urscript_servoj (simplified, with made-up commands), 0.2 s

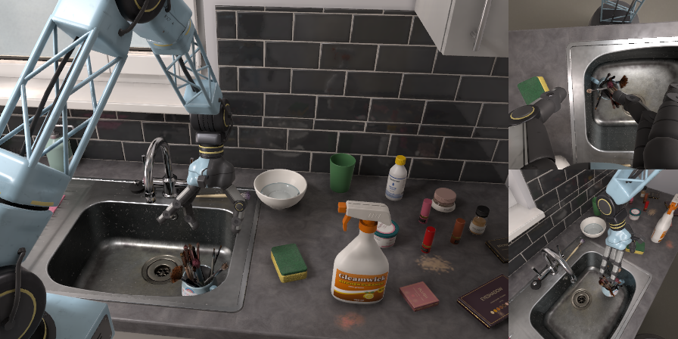R joints 21 39 9 108 -16 51 -91, 588 -168 1158, -31 -5 -95, -1 100 -5, 84, tips 0 -61 176, 30 125 157, 0 46 178, -30 125 157. Torso joints 786. Camera -289 -470 1930, 81 18 -55, 21 -98 -1
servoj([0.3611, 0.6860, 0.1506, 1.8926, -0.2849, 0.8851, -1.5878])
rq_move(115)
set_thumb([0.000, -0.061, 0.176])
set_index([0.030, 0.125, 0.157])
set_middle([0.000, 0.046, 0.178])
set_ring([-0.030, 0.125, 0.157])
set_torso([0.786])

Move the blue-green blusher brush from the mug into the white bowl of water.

servoj([0.2993, 0.7535, 0.1417, 1.8963, -0.2980, 0.8795, -1.5259])
rq_move(145)
set_thumb([0.000, -0.052, 0.176])
set_middle([0.000, 0.034, 0.178])
